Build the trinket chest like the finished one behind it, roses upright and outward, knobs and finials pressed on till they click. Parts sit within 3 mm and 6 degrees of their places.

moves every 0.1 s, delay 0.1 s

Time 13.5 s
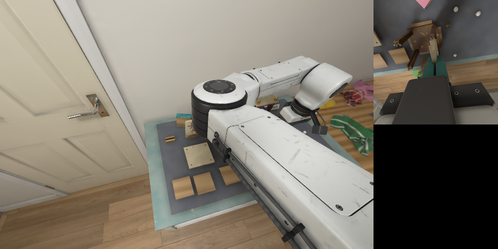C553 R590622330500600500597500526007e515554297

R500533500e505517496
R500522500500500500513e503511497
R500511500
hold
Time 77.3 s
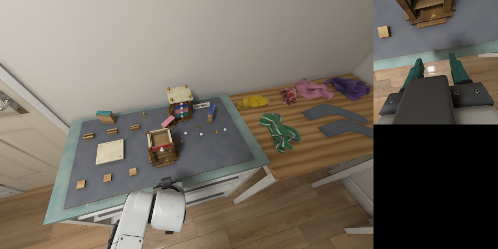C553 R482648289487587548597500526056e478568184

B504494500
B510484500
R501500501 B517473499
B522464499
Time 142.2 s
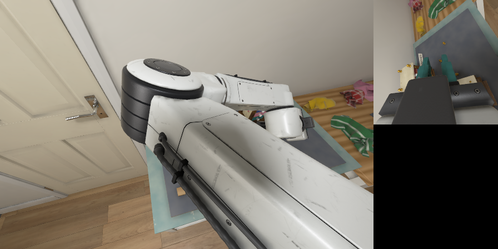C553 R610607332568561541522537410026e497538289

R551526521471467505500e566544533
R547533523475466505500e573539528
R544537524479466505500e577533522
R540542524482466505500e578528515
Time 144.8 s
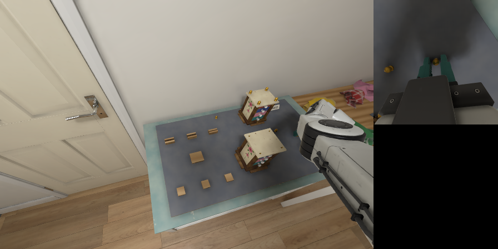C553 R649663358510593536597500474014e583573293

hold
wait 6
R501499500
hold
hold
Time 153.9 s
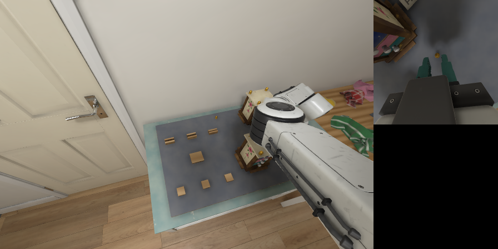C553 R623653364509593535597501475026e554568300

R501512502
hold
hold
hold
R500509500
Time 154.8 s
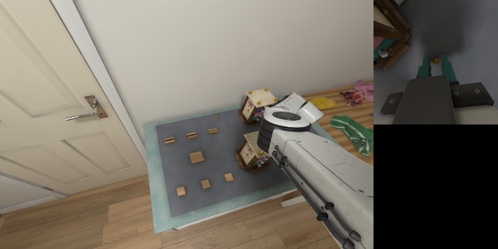C553 R623662365509593536597500475026e558573298

hold
R499500500
hold
hold
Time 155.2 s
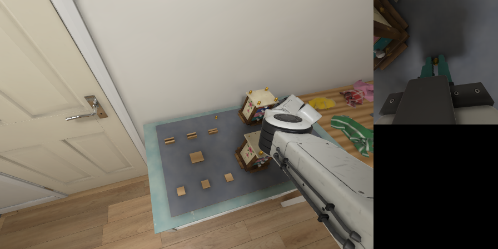C553 R623663365509593536597500475013e558573298

R500500500
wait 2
R500490500
R501479499500498500500e491488507
R501468499499493500500e490482509
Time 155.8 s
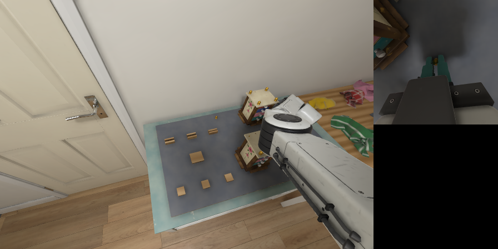C553 R623662365509593536597500475012e557573298

R499461498497488499500e491481510
R492452499495480499500e490477511
R484447499494473499500e489475511
R473450495494467500500e483478508
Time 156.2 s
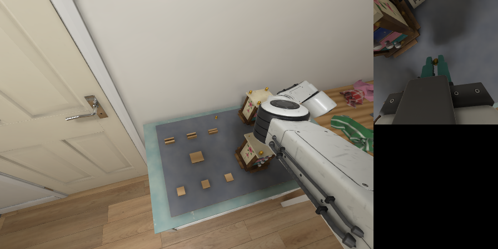C553 R622646364504594534600498493012e553564302

R462456490495463500500e477481506
R454465482496462501500e469486502
R451472476498464502500e465492498
R450480470499467503500e462497494
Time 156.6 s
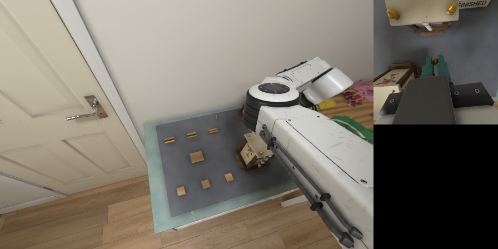C553 R607627360489596526590499543012e542556305

R450485467500470503500e462500491
R450489465500471503500e461503487
R450492463501473503500e462505485
R453495464502475504500e464499486
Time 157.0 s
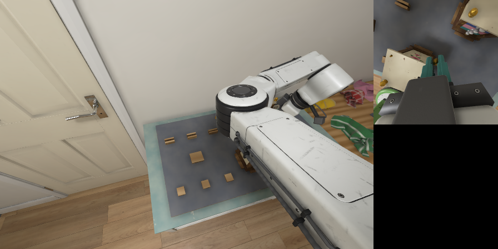C553 R583619345474595517559501581012e521557299

R458498467502477504500e469488490
R467502476502480504500e479484495
R476506485501484503500e487492496
R487505492500491502500
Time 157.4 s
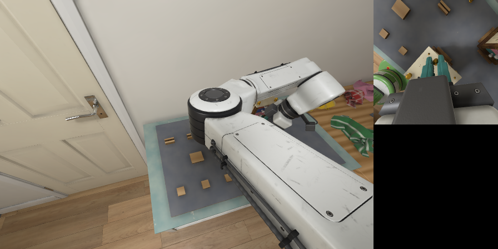C553 R568619334466593512533500594012e512553296

hold
R500500500500499500500
hold
R500501500
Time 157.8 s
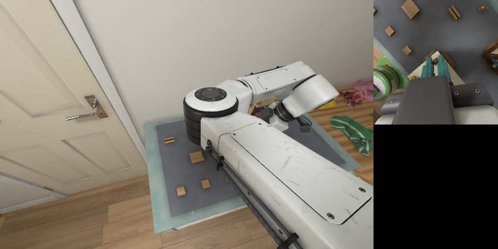C553 R565620332463593509525500597012e511552295

R499505499
R499510500
R499511500
R500509500
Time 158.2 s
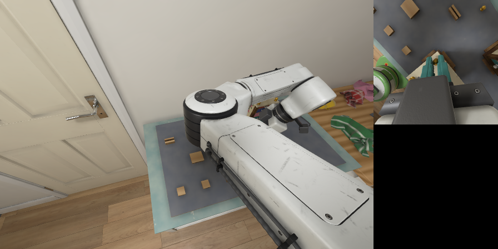C553 R565622332463593509525500597012e511554295

hold
R501501500
hold
hold
R501500500501500499510
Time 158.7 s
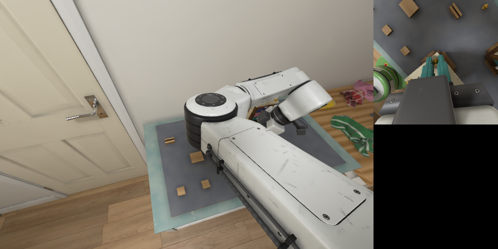C553 R565624332463593509525501597012e511555295

R501500500501500499508
R500500500500500500500
hold
hold
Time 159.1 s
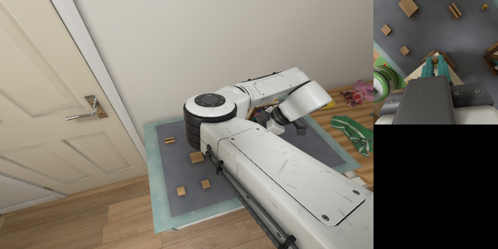C553 R565624332464593509525500597013e511555294

hold
R500498499499500496500
R500496499498500491500
R499494499497500485500e478503485
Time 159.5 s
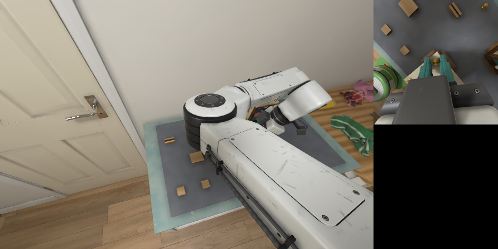C553 R565624332465593509525500597020e510555294

R499492498495500482500
R499492497495500481500
R500493498496500483500
R500494499497500488479
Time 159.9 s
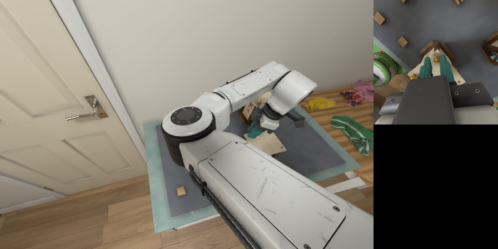C553 R565621331489599503525500597020e500558286

R500497499498500494500
hold
R500500500
hold
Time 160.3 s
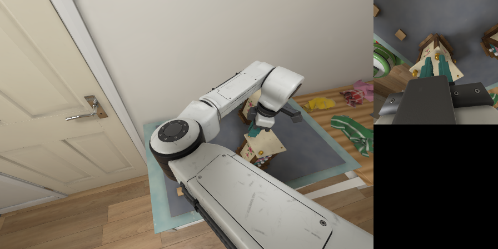C553 R564620331500600500525500597012e497561282

hold
R500503500
R500508500
R500512499
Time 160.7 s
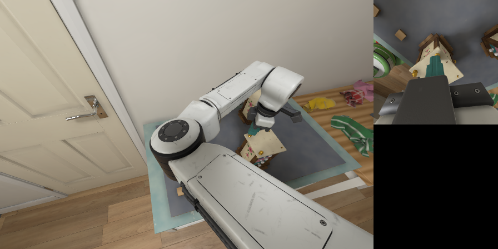C553 R565620331500600500525500597000e497561282

R500514499
R500516499
hold
hold
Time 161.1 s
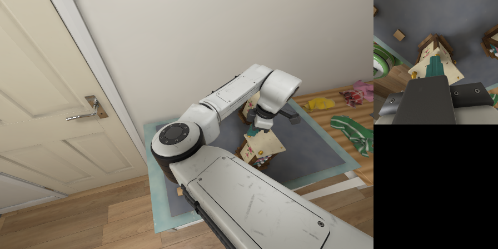C553 R565622331501600501525499597000e498562282

R499504499e500498502
R499493500499500501526e499492504
R501481501
R506473503500498501500
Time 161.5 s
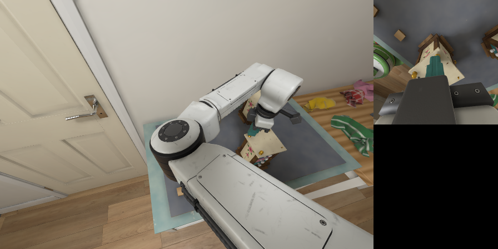C553 R565621331500600500525500597000e497560282

R521477506499493503500
R536485509499488505500e535489530
R548498510499484506500e548494533
R552510509499483507500e556501530
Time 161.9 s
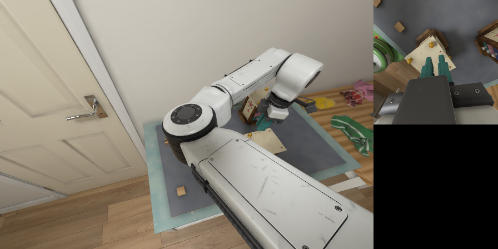C553 R573612333496600499516501599019e505556290

R552523507500482508500e559508524
R548531507501482507500e557511517
R540539505501484507500e553515510
R532547504501486506500e549518504
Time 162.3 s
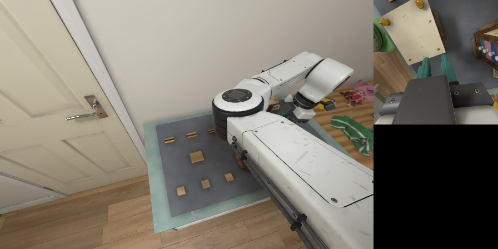C553 R594620337486599496489503599026e529558301

R521554503501490504500e538521498
R511556503501495502500
R501551504
R494543505501500500500
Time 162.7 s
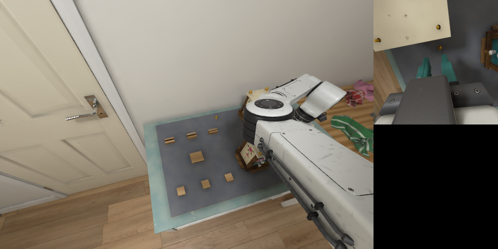C553 R604642338480598494474501597026e547566301

R491531505
R493520504
R496510503
hold
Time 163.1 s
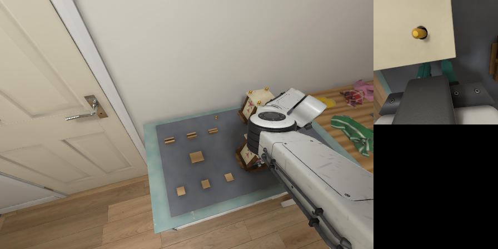C553 R602656340479598494474500596026e550573298

hold
hold
hold
R499508499
R499517499e505504497
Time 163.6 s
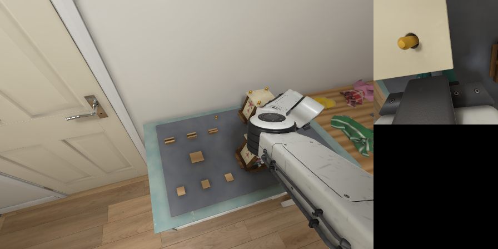C553 R601657341480598494474500597026e550573298

R499518499e506504497
R500512500500500500474
R500507499
hold
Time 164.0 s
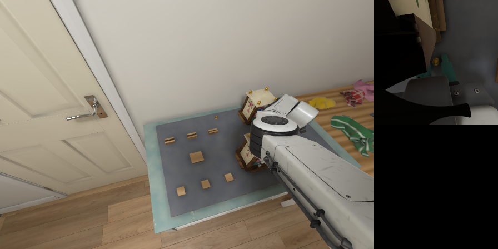C553 R601664340480598494474500597026e553575297

hold
hold
hold
hold
